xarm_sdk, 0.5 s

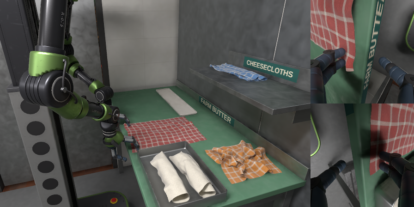R 241 -118 790, 62 0 -79, 79 1 62, 63, tips 0 -40 146, 12 39 147, -12 39 147. L 247 133 790, 61 0 -79, -79 0 -61, 63, tips 0 40 145, 12 -39 146, -12 -39 147. Base. Camera 102 -948 1393, 28 88 -39, 95 -31 -1
right.set_servo_cartesian([240.8, -117.8, 790.5, 141.9, 0.1, 90.3])
right.set_gripper_position(422)
right.move_thumb(0.0, -40.3, 145.8)
right.move_index(11.5, 39.4, 147.0)
right.move_middle(-11.5, 39.4, 146.9)
left.set_servo_cartesian([246.9, 132.9, 790.3, -142.1, -0.1, -89.8])
left.set_gripper_position(422)
left.move_thumb(0.0, 40.5, 145.2)
left.move_index(11.5, -39.2, 146.5)
left.move_middle(-11.5, -39.3, 146.7)
base.move(0.0, 0.0, 0.0)

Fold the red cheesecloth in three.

right.set_servo_cartesian([244.5, -117.9, 794.1, 141.9, 0.1, 90.3])
right.set_gripper_position(288)
right.move_thumb(0.0, -31.8, 145.4)
right.move_index(11.5, 31.5, 146.5)
right.move_middle(-11.5, 31.6, 146.5)
left.set_servo_cartesian([245.7, 132.8, 793.9, -142.1, -0.1, -89.8])
left.set_gripper_position(292)
left.move_thumb(0.0, 32.1, 145.3)
left.move_index(11.5, -31.8, 146.5)
left.move_middle(-11.5, -32.0, 146.8)
